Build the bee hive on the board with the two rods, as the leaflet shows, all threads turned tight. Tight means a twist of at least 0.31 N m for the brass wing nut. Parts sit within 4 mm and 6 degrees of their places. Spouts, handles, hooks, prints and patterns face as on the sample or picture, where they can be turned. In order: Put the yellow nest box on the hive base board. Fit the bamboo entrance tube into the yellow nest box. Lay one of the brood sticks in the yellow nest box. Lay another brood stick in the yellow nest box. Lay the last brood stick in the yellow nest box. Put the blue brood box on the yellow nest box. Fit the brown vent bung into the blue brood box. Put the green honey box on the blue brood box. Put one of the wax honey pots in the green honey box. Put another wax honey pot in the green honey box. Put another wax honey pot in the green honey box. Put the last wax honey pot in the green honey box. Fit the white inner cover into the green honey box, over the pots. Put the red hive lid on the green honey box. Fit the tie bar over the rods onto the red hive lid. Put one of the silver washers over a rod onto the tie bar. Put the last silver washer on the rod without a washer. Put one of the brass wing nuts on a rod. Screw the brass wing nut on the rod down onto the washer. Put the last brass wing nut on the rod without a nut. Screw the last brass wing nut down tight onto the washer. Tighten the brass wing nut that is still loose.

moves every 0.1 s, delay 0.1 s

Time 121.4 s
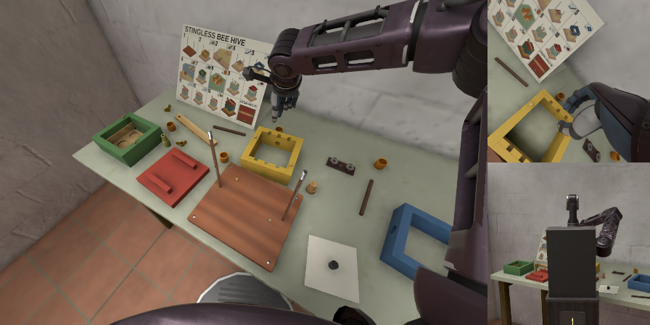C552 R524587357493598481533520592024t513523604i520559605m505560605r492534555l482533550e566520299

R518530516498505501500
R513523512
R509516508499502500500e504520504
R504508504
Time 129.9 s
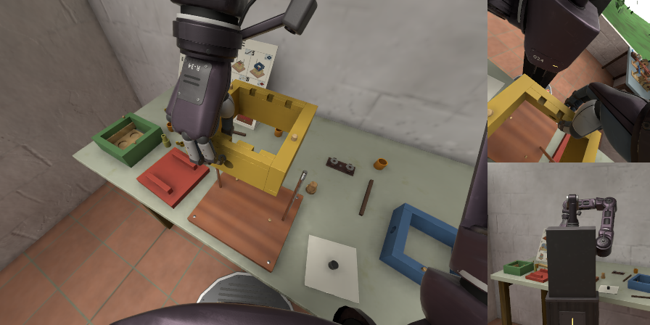C552 R491547294515597521453526415017t512525604i520554605m505555605r491536547l482535543e556498288

R499499499
hold
hold
hold
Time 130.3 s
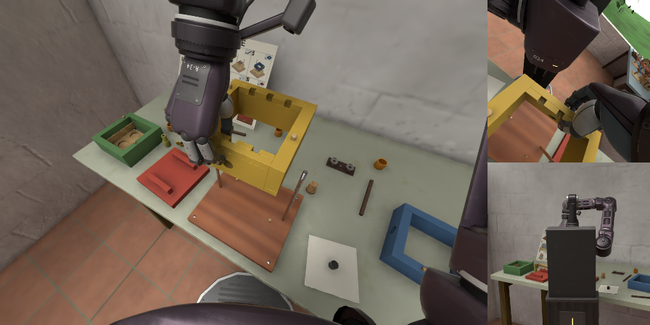C552 R491547294515596522453526416017t512525604i520555605m505555605r491536547l482535543e556498288

R499508498502501497500
R499518497502503495500
R499526497502503495500
R499529499e497506505
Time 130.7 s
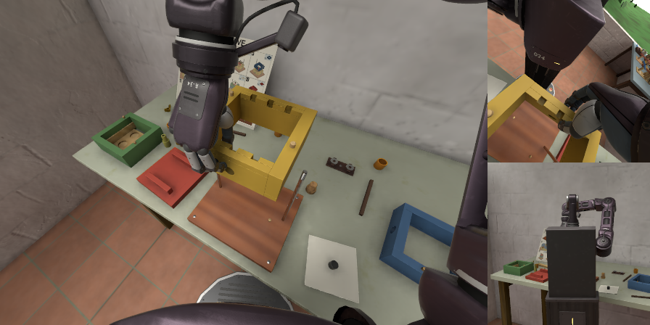C552 R492552293519595523452529417017t512526604i520555605m505555605r491536547l482535543e556499289

R499532499e497508506
R499534499e497510508
R499535499e497511510
R499535499e496512510
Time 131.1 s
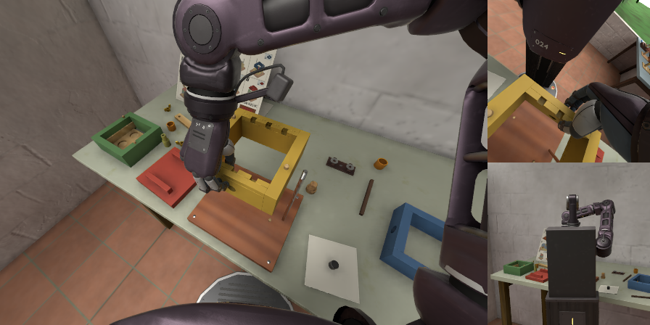C552 R492568293521595523452530418017t512526604i520555605m505555605r491536547l482535543e554504293

R499534499e495513510
R499534499e494513509
R499534499e493513509
R499534499e493515510
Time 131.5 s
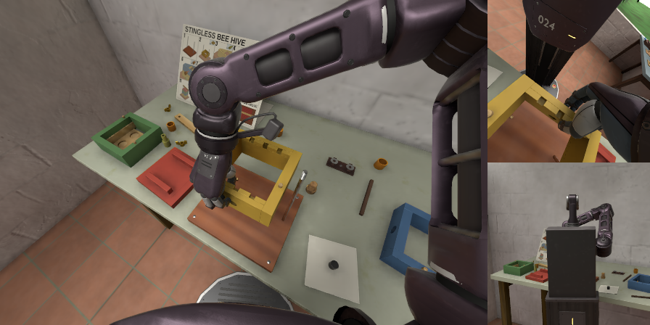C552 R492581293521595523452530418017t512526604i520555605m505555605r491536547l482535543e552508297

R500534499e492515510
R500535499e491515509
R499533499e490515508
R499530499e494520509
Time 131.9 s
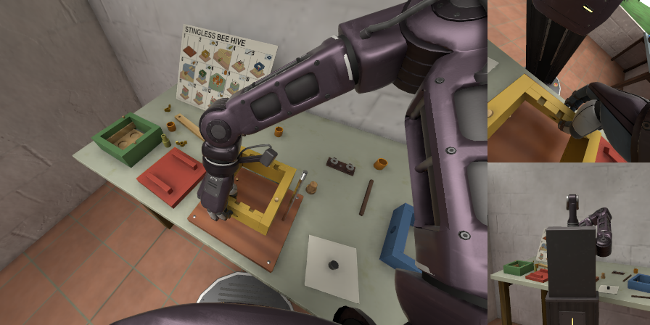C552 R492596293521595523452530418017t512526604i520555605m505555605r491536547l482535543e549515301

R499525499e498522509
R499518499
R499510499
R499503499t502523490i498490496
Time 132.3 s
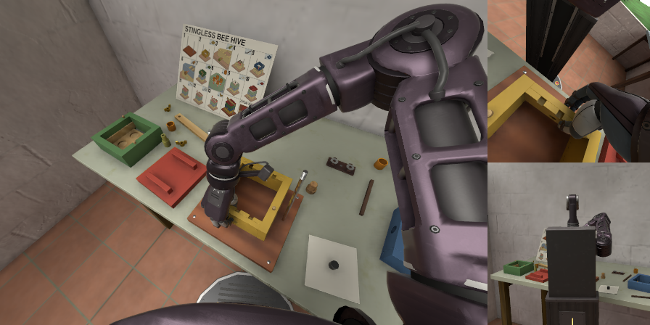C552 R492606293521595523452530417017t512526604i520555605m505555605r491536547l482535543e548524304

hold
hold
hold
R499500500
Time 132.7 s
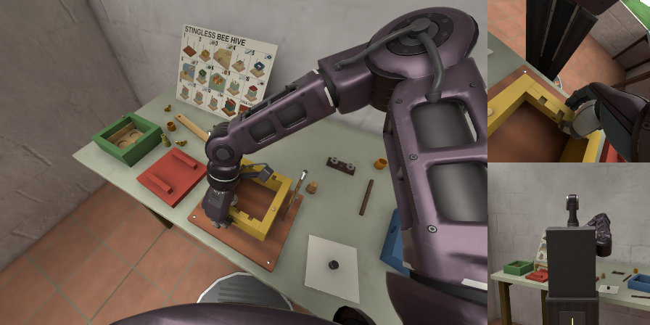C552 R492606293521595523452530418016t512526604i520555604m505555605r491536547l482535543e548524305

R498502500500501498500
R499503499
R499504499e500506502
R499504499e504511503
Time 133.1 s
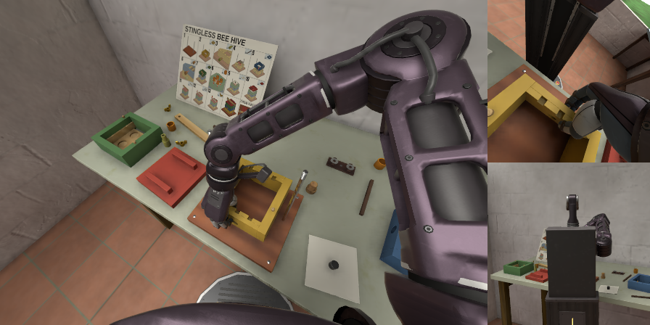C552 R492608293522595523452531418016t512526604i520555604m505555605r491536547l482535543e547525305

R499504499501500500500e504510503
Re501504501
hold
hold
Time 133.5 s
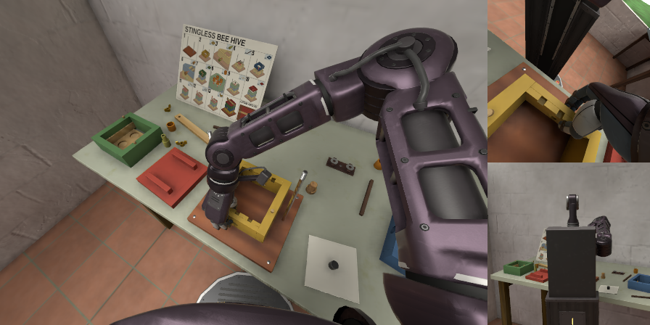C552 R491609293522595523452531418016t512526604i520555604m505555605r491536547l482535543e548528306

R500499499
hold
hold
hold
R499500499500500500500t501512496i500495499m500495499
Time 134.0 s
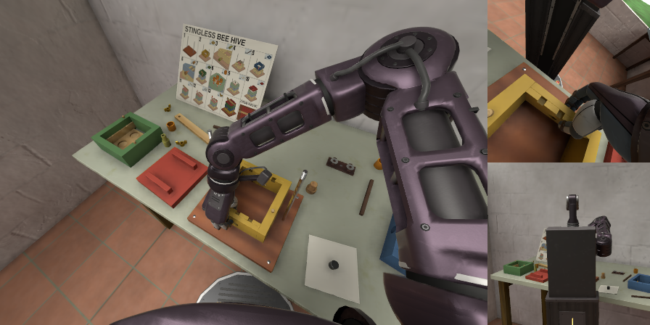C552 R492609293522595523452531418016t512526604i520555604m505555605r491536547l482535543e548528306

Rt500501500i500499500m500499500
Rt500498500i500502500m500502500
Rt500496500i500504500m500505500
Rt500492500i500508500m500507500r500500501l500500501
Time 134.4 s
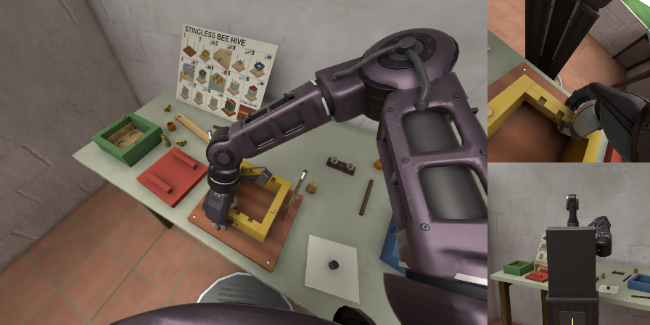C552 R492609293521595523452530418022t512523604i520557605m505557605r491536547l482535543e548529306

Rt501492500i500506500r500498505l500499503
Rt501495500i500502500r500499504
Rt500499500r500498504l501499504
R499494500i500500501r500499504l500500503
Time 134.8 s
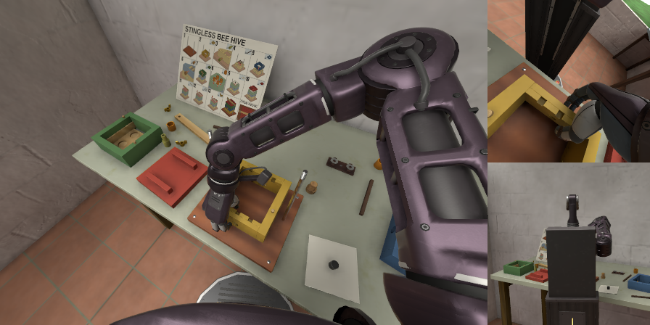C552 R492609293521595523452531418034t513516604i520562605m505563605r491534551l482534546e548529306

R499485500r500500504
R499476499
R500470499l501500501e505480493
R500475499r500500501e504484494
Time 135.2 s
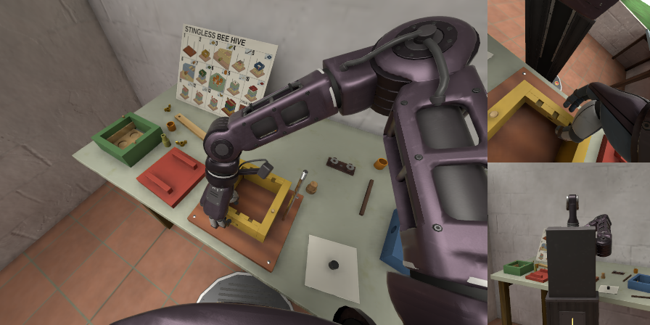C552 R491602293521595523452531418034t512516604i520562606m505563605r491534555l481534548e550526305

R499487499
Rl500499501
hold
hold
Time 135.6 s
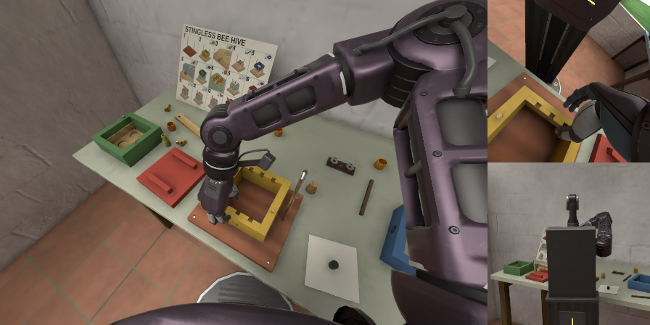C552 R492597293521595523452531418034t512516604i520562606m505563605r491534556l482533550e551521303

hold
hold
R500500500
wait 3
Rt500499500i500501500m500499500
Rt500494501i498508501m499492497
Rt500484502i496517501m499479483
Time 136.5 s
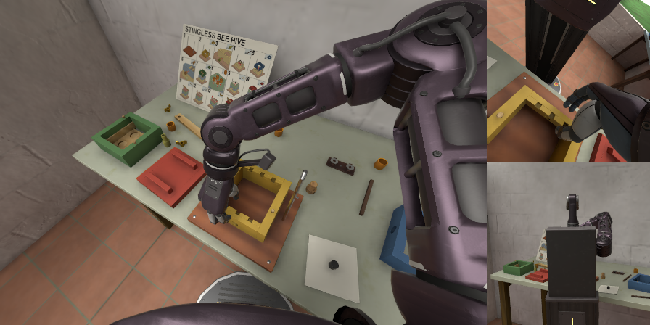C552 R492597293521595523452531418034t512516604i520563606m505562605r491534556l482533550e551522303

Rt500478500i494522499m500475466
Rt501480498i495518497m501483466
hold
Rm500500490
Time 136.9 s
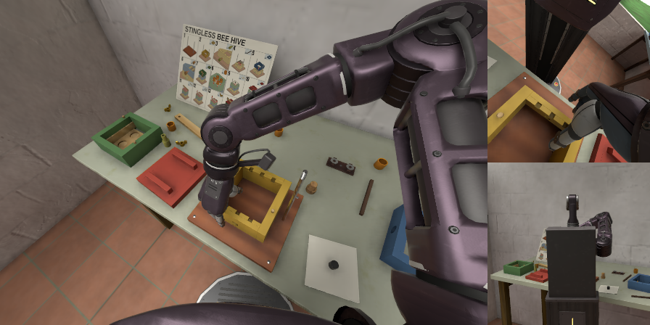C552 R492597293521595523452531418053t512495605i514585605m505536573r491534556l482533550e551522303

Rm500501495
hold
R499499499
R499494499e499493500
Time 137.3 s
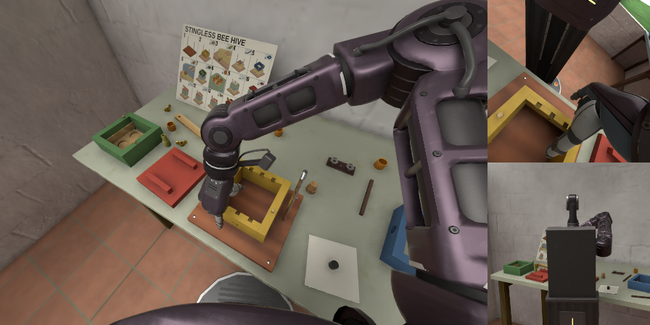C552 R492597293521595523452531418060t513490603i513589604m505537563r491534556l482533550e551522303

R499486500e499486500
R499479500e500480500
R499474499e501477499
R499475499e501478499
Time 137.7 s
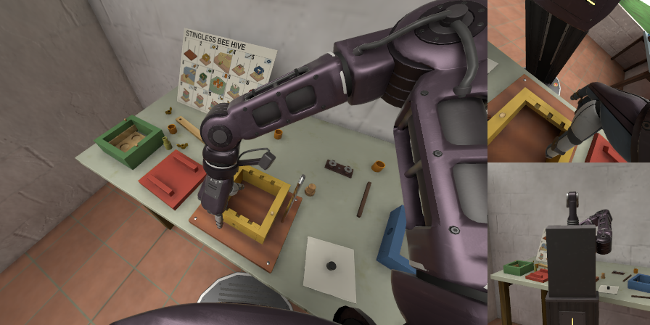C552 R492597293521595523452531418060t513490603i513589604m505537562r491534556l482533550e551520303

R499480499e500481500
R499481500e500481501
R499479500e500479500
R499480499e500479500
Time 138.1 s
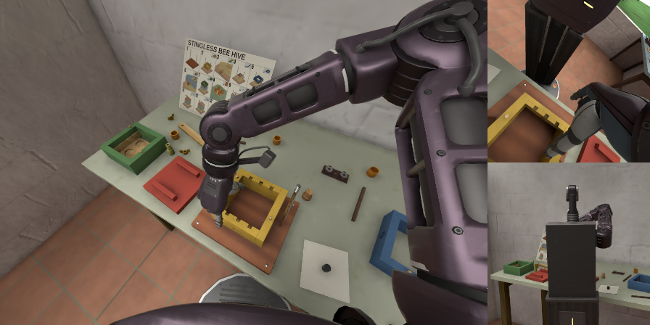C552 R492596293521595523452531418061t513490603i513589604m505537562r491534556l482533550e551521303

R500480499e500480500
R500479499e500479500
R499478499e500479500
R499479499e499479500
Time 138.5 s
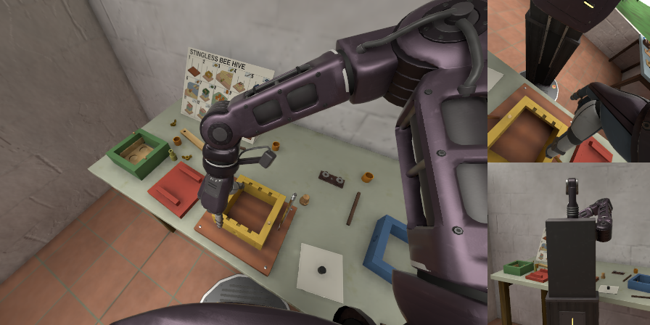C552 R492596293522595523452531418061t513490603i513589604m505537562r491534556l482533550e551521303

R499482499e499480501
R499487500e498483502
Re498492501
hold
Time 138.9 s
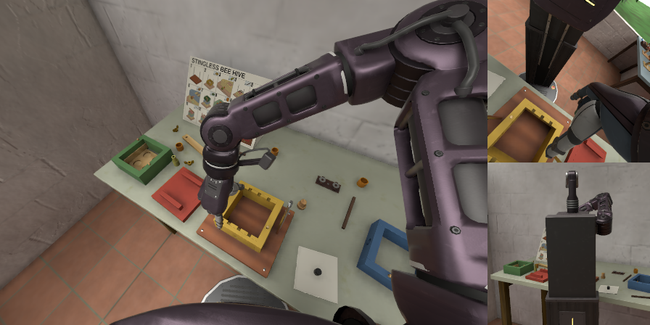C552 R492597293521595523452531418061t513490603i513589604m505537562r491534556l482533550e551522304

hold
hold
hold
B500501500
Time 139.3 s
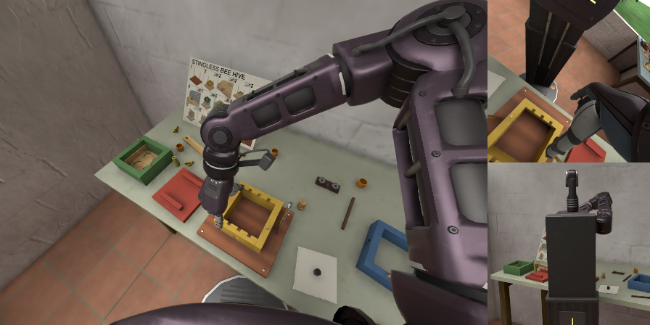C552 R492598293522595523452531418061t513490603i513589604m505537562r491534556l482533550e551522303

R499499499 B503506500
B507515500
B512525500
B517535500
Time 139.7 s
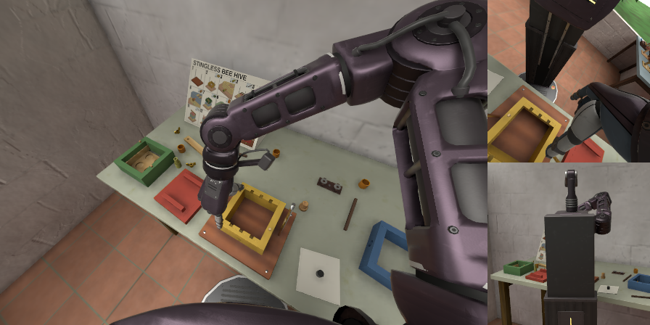C552 R491597294521595523452531418061t513490603i513589604m505537562r491534556l482533550e550521304

B521545500
B524552500
B527557501
B529560501
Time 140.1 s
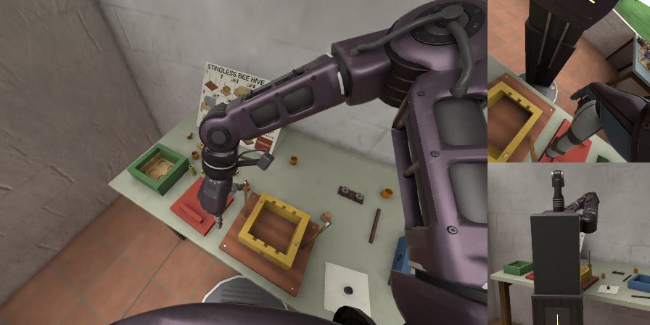C552 R491597293521595523452531418061t513490603i513589604m505537562r491534556l482533550e553522302

B529561500
B529561500
B528558500
B526554501
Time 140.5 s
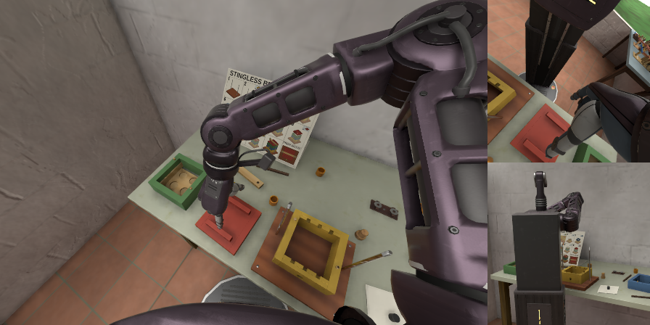C552 R492597293522595523452531418061t513490603i513589604m505537562r491534556l482533550e551521303

B522547501
B518539500
B514529500
B509519500
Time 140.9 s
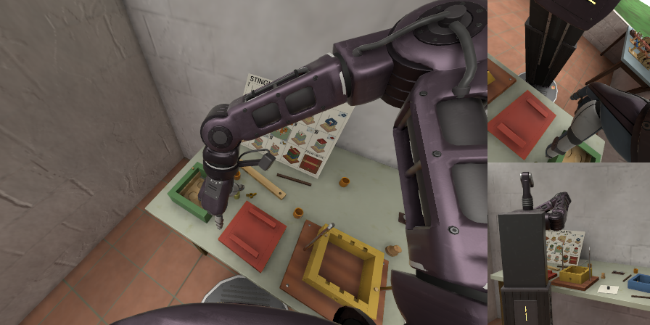C553 R492597293522595523452531418061t513490603i513589604m505537562r491534556l482533550e552521303

B504509500
hold
hold
hold
